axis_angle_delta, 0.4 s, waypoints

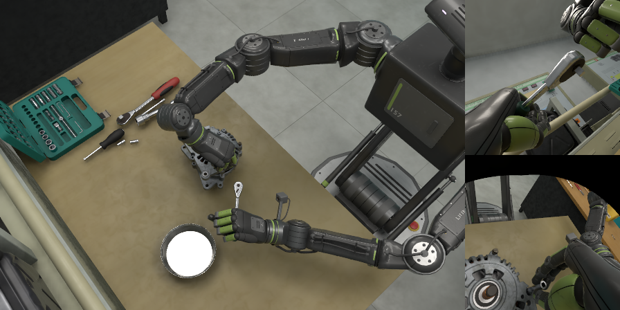R 527 -270 898, 1 0 -100, -56 83 0, 2, tips 14 38 123, 24 55 125, 7 56 124, -10 43 56, -22 42 51. L 666 -145 913, 74 -58 -34, -22 27 -94, 0, tips 26 -67 106, 21 -44 62, 5 -40 64, -10 -36 59, -18 -33 50. Camera 855 181 1968, -30 -37 -88, -76 65 -1

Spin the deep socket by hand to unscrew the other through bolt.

right position: 0.0 -0.1 0.0; rotation: -0.95 -0.09 -0.29 0.5; gripper: 0.0; thumb: 0.3 0.5 -0.1; index: -0.1 -0.4 -0.2; middle: 0.0 -0.2 0.0; ring: 0.0 0.0 0.0; little: 0.0 0.0 0.0
left position: -0.1 -0.1 0.1; rotation: 0.42 0.85 -0.32 0.2; thumb: 0.1 -1.7 -1.5; index: -0.1 0.5 0.0; middle: 0.0 0.0 -0.1; ring: -0.1 -0.2 -0.2; little: 0.2 -0.3 -0.1
